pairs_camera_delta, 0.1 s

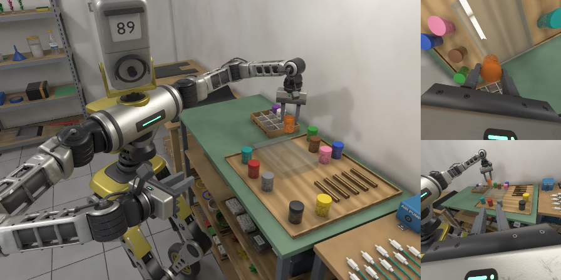R -61 94 701, 62 -27 74, 78 29 -55, 21. L 318 -87 1187, 5 86 51, -94 -13 31, 43. Base. Camera 705, -5 -86 -51

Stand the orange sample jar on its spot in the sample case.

R: position x=+0 y=+0 z=+0 rotation rx=-0.1 ry=+0.1 rz=+0.0 | L: position x=+14 y=-34 z=+56 rotation rx=+0.0 ry=-2.0 rz=-1.5 grip=-5 | base forward=+0 left=+0 turn_left=+0.0
